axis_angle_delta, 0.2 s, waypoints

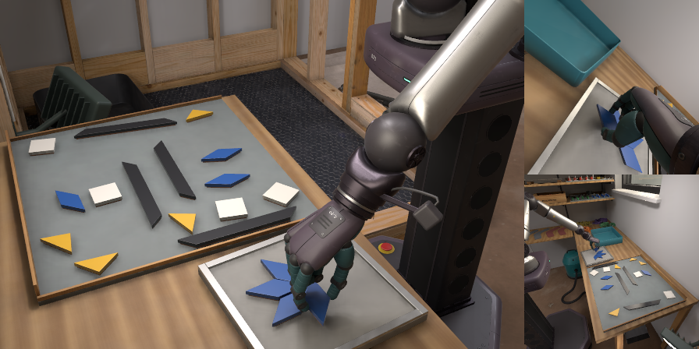R 490 370 54, 0 0 -100, 100 9 0, 18, tips 15 23 124, 15 69 125, 6 43 68, -10 41 61, -22 40 55. Base. Camera 794 858 650, -34 -75 -57, -91 41 0

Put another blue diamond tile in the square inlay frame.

position: 0.0 0.1 -0.8; rotation: -0.58 -0.16 0.80 1.2; gripper: 0.3; thumb: 0.0 0.5 -0.1; index: 0.1 -0.4 -0.1; middle: 0.0 0.0 0.1; ring: 0.0 0.0 0.0; little: 0.0 0.0 0.0
base: 0.0 0.0 0.0
